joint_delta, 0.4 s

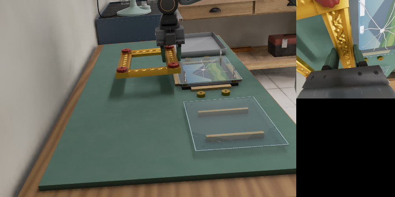R joints -12 44 63 0 74 -95, 621 121 107, -1 0 -100, -96 -29 1, 41. Torso joints 431. Base. Camera 362 1163 448, 30 -86 -42, -95 -29 -8

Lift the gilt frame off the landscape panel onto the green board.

R490624345501523509490 B500500500
